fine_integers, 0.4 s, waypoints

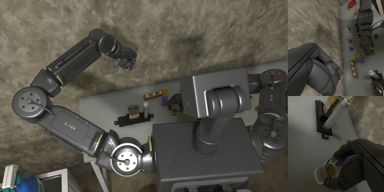R 465 -36 933, 0 0 -100, 46 89 0, 35, tips 13 14 105, 20 61 106, 5 61 105, -9 36 47, -18 35 42. L 459 186 1255, 0 0 -100, -54 84 0, 0, tips 17 -37 67, 14 -40 105, 5 -37 63, -8 -34 56, -18 -33 50. Base. Camera -214 187 1902, 63 -6 -78, -9 -100 0
46472,-3592,93322,7457,30505,-11,3465,1258,1384,10452,2022,6122,10552,520,6095,10524,-881,3582,4726,-1838,3474,4249,45861,18609,125494,-8847,30115,-40,0,1744,-3695,6739,1443,-4020,10460,495,-3653,6275,-824,-3392,5559,-1836,-3266,4990,0,0,0

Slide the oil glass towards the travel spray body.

46471,-3594,93357,7458,30502,-12,3995,1215,1105,10462,2038,6469,10559,521,6449,10544,-899,3603,4724,-1809,3476,4239,45861,18615,125490,-8846,30116,-44,0,1742,-3705,6732,1438,-4051,10566,519,-3686,6353,-818,-3381,5600,-1772,-3276,4998,2,-22,-2
